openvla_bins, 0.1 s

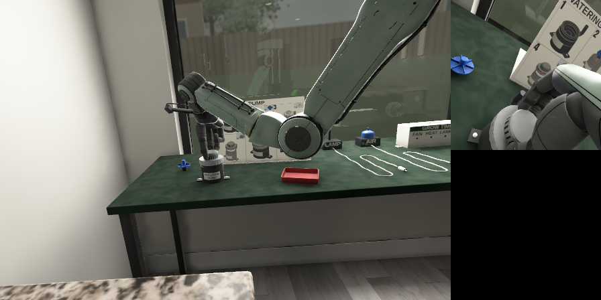R -58 6 863, 9 97 25, 29 -26 92, 50, tips 20 19 149, 31 87 150, 8 90 150, -14 48 80. Base. Camera 1104, -9 -96 -25

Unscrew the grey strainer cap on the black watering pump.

128 128 128 125 97 120 71 129 140 125 127 123 127 128 123 127 128 129 126 128 128 128
